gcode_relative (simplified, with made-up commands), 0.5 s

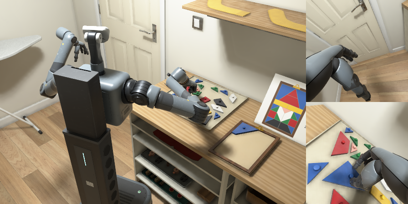R 536 -309 50, 0 -1 -100, 90 -43 0, 14, tips 17 25 124, 25 68 125, 6 44 75, -13 40 66. L 451 426 228, 0 0 -100, -100 0 0, 96, tips 17 13 122, 29 -106 123, 6 -107 125, -18 -107 121. Base. Camera -999 -796 1105, 74 36 -57, 42 -91 -3

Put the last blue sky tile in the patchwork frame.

T1 G91 G1 X0.2 Y-0.7 Z-17.3 A0.0 B0.0 C0.0 S6.3
T1 M100 (thumb) -0.7 6.9 0.0
T1 M100 (index) 0.0 -4.1 0.0
